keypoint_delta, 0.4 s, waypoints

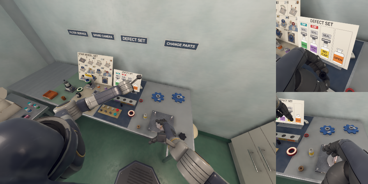R 86 490 180, -51 82 24, 43 0 90, 96, tips 15 -12 123, 21 106 124, 4 106 125, -13 107 122, -28 104 102. L -44 532 517, 36 90 24, 54 1 -84, 12, tips 15 -32 124, 24 -59 125, 6 -59 125, -10 -42 58, -22 -41 52. Base. Camera 1575, 0 73 68, 100 0 0

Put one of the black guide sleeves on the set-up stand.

R500500500i500500500r500500500 L583509456500499453533499439t500493498i500502500m500504498r500501503l501501502 B500500500
